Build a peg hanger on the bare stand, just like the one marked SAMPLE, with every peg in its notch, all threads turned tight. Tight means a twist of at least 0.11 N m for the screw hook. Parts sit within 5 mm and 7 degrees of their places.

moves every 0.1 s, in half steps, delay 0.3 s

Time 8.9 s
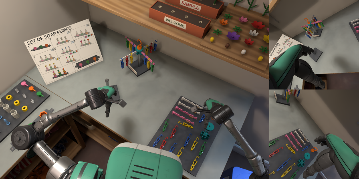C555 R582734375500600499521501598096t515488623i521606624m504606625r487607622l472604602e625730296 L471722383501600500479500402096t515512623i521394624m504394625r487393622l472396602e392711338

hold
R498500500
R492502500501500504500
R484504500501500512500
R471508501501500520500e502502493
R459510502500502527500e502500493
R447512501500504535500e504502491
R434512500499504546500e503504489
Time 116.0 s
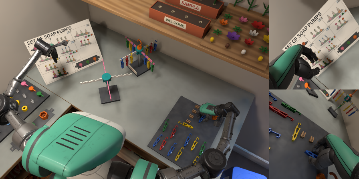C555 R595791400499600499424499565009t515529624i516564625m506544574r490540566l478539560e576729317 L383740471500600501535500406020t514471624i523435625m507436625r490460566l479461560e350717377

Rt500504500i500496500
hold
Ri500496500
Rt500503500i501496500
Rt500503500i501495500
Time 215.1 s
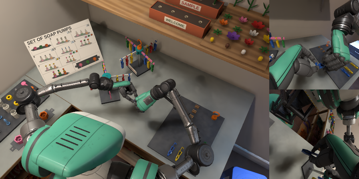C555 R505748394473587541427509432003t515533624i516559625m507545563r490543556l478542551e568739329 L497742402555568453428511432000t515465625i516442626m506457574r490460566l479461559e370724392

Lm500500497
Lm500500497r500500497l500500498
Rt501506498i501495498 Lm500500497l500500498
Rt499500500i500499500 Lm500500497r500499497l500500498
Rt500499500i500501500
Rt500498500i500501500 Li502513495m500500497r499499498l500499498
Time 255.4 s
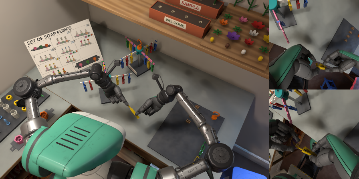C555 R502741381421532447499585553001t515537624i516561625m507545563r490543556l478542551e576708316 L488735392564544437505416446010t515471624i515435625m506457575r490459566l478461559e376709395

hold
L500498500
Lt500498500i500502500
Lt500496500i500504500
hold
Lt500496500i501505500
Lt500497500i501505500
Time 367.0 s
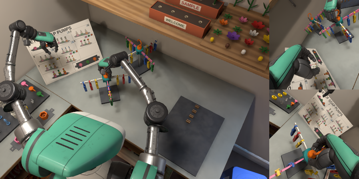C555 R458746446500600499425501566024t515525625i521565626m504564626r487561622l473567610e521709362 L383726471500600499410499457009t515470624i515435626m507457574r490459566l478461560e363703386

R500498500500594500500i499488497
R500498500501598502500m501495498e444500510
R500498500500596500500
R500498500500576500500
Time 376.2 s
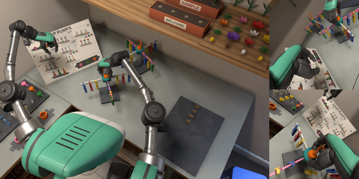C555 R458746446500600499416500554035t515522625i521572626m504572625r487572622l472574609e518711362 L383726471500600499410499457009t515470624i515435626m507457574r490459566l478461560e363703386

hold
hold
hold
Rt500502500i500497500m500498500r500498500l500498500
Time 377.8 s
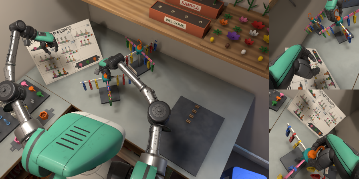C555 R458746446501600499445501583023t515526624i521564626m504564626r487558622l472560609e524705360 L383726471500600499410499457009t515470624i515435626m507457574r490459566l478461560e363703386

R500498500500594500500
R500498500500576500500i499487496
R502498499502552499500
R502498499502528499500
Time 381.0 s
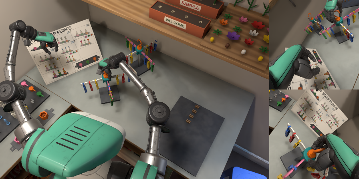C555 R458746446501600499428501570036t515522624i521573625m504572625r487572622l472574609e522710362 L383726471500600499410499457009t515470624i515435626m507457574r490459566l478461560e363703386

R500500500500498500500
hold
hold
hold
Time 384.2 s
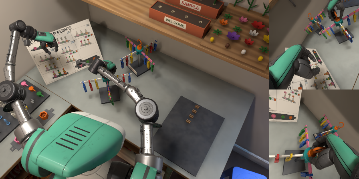C555 R458746446501600500535500594019t514531623i522567625m503564625r487560622l473561609e510702361 L383726471500600499410499457009t515470624i515435626m507457574r490459566l478461560e363703386

hold
hold
hold
hold
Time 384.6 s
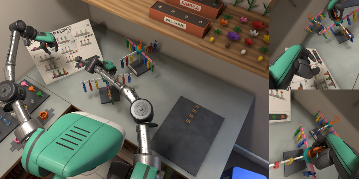C555 R458746446501600500546499589019t514531623i523567626m503564625r487560622l473561609e506703362 L383726471500600499410499457009t515470624i515435626m507457574r490459566l478461560e363703386

hold
hold
hold
Ri497478492
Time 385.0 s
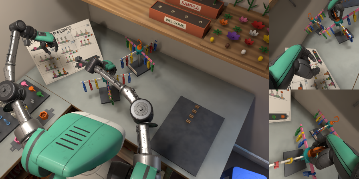C555 R458746446501600500546500589019t514531623i523567626m503564625r487560622l473561609e506703362 L383726471500600499410499457009t515470624i515435626m507457574r490459566l478461560e363703386

hold
hold
Rt505526490i499482494m501491496
R502498499500496500500t502510497i500493498m501496498
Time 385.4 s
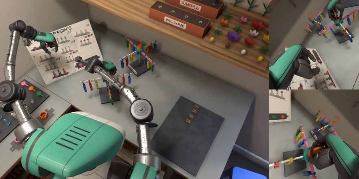C555 R458746446501600500546500589019t514531623i522567625m503564625r487560622l473561609e506703362 L383726471500600499410499457009t515470624i515435626m507457574r490459566l478461560e363703386

R500498500500486500500t500499500i501500500m500501500
R500498500500470500500t499499500i500501500r500502500l500502500
R500498500500446500500t499499500i500502500m500502500r500503500l500503500
R501498497500424500500t499499500i500502500m500502500r500504500l500503500
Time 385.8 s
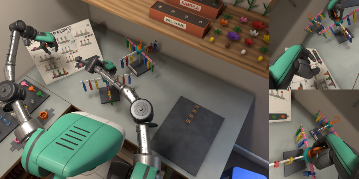C555 R458746446501600500545500589020t515530623i521567625m503564625r487560622l473561609e506703362 L383726471500600499410499457009t515470624i515435626m507457574r490459566l478461560e363703386

R501498497500410500500t499495500i500505500m500506500r500506500l500506500
R501500497500408500500t500493500m501506500r500510500l500510500
R500500500501410502500t501493500i500502500l500509500e539518495
R500500500501412502500t501497501i500499500e519512499
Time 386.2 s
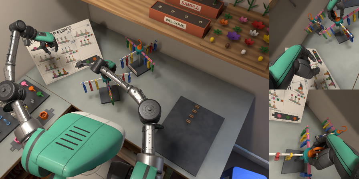C555 R458746446501600500512500599025t514527624i521570626m503566625r487562622l472564609e516705362 L383726471500600499410500457009t515470624i515435626m507457574r490459566l478461560e363703386

R500500500501414502500t501500501e497506503
R500502500499420503500e476504505
R500498500501438502500
R500498500500460500500
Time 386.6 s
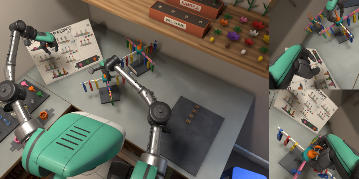C555 R458746446501600500451501587037t514520624i521573626m504572626r487572622l472574609e524709361 L383726471500600499410499457009t515470624i515435626m507457574r490459566l478461560e363703386

R499500498500480500500
R499500498500492500500
hold
hold
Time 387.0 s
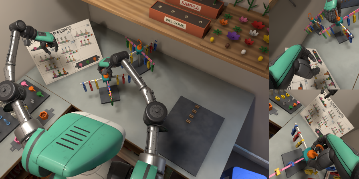C555 R458746446500600499418501557036t515521625i521572626m504572625r487572622l472574609e519710362 L383726471500600499410499457009t515470624i515435626m507457574r490459566l478461560e363703386

R500500500
hold
hold
hold
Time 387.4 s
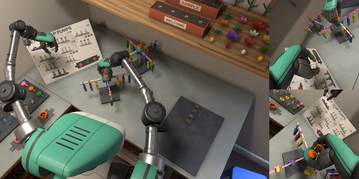C555 R458746446500600499416501554035t515521625i521572626m504572625r487572622l472574609e518711362 L383726471500600499410499457009t515470624i515435626m507457574r490459566l478461560e363703386

hold
hold
hold
hold
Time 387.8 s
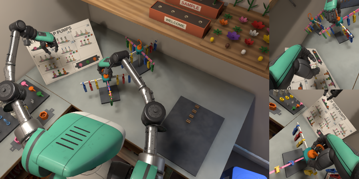C555 R458746446500600499416501554035t515521625i521572626m504572625r487572622l472574609e518711362 L383726471500600499410499457009t515470624i515435626m507457574r490459566l478461560e363703386

hold
hold
R500498500500502500500t500504500i500497500m500497500r500497500l500497500
R500498500500504500500t500507500i500494500m500495500r500495500l500495500
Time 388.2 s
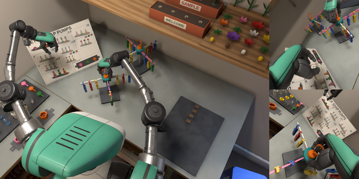C555 R458746446500600499416501554035t515521625i521572626m504572625r487572622l472574609e518711362 L383726471500600499410499457009t515470624i515435626m507457574r490459566l478461560e363703386

R502498499500506500500i500494500m500495500r500495500l500495500
R501500497500508500500t500506500i500494500m500495500r500495500l500495500
R499500498500510500500t500501500i500498500m500495500r500495500l500495500
R500500500500514500500t500500499m500495500r500495500l500495500
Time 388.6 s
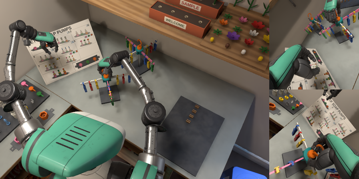C555 R458746446500600499417501555030t515525625i521569626m504570625r487570622l472572609e518711362 L383726471500600499410499457009t515470624i515435626m507457574r490459566l478461560e363703386

R500500500500532500500m500497500r500494500l500495500
R500500500500550500500t502517495i499490497m500497498r500495500l500495500e527472491
R502500499500552500500t504531490i499484495m501494497
R502500499500540500500t505540483i499479492m501491495
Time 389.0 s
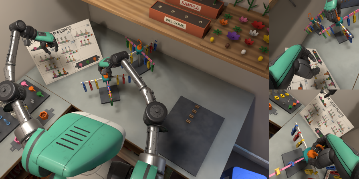C555 R458746446500600499421501561024t514526625i521567626m504564626r487563622l472565609e520710362 L383726471500600499410499457009t515470624i515435626m507457574r490459566l478461560e363703386

R500500500500522500500t505537484i499479492
Ri498478492m500490496
hold
R501500502
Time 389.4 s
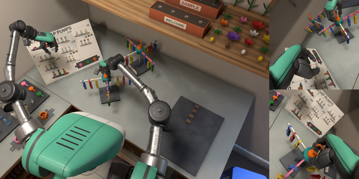C555 R459746446500600499444501583020t514530624i522566626m504564625r487559622l472560609e524705360 L383725471500600499410499457009t515470624i515435626m507457574r490459566l478461560e363703386

hold
hold
hold
hold
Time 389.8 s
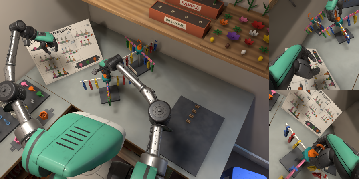C555 R458746446500600499447501585020t513530624i521566626m503564625r487559622l472560609e524705360 L383725471500600499410499457009t515470624i515435626m507457574r490459566l478461560e363703386

hold
hold
hold
hold
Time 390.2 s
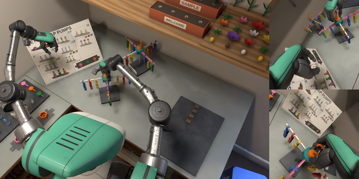C555 R458746446500600499447501585020t513530624i521566626m503564625r487559622l472560609e524705360 L383725471500600499410499457009t515470624i515435626m507457574r490459566l478461560e363703386

Rt506533486i499478492
Rt503517495i500489497m501495498
R501500502500498500500t500499500i500501500m500501500
R499500503500490500500r500501500l500501500
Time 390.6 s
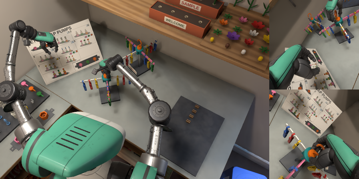C555 R458746446500600499447501585020t513530624i521566626m503564625r487559622l472560609e524705360 L383725471500600499410499457009t515470624i515435626m507457574r490459566l478461560e363703386

R499500503500478500500t499499500i499502500m500502500r500502500l500502500
R500500500500460500500t499499500i499502500m500502500r500503500l500503500
R502500499500446500500t499498500i500503500m500504500r500504500l500504500
R500500500500450500500t500493500i500506500m500507500r500510500l500510500
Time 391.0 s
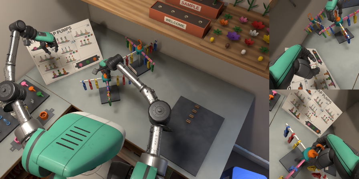C555 R458746446500600499445501584024t514528624i522568626m503565625r487559622l472560609e524705360 L383726471500600499410499457009t515470624i515435626m507457574r490459566l478461560e363703386

R499500498500464500500t501493500m500505500r500511500l500511500
R499500498500482500500t502496500i500503500
Ri500499500m501500500
Rt501501500
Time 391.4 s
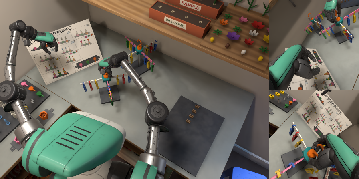C555 R458746446500600499422501562030t513525625i521571626m503570625r487564622l472566609e520710362 L383726471500600499410499457009t515470624i515435626m507457574r490459566l478461560e363703386

hold
Ri500499499
hold
hold
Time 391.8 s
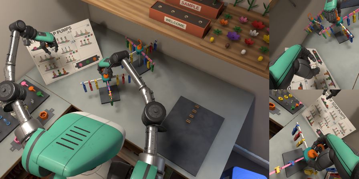C555 R458746446500600499417501556037t515521625i521573626m504572625r487572622l472574609e518711362 L383726471500600499410499457009t515470624i515435626m507457574r490459566l478461560e363703386

hold
hold
hold
hold
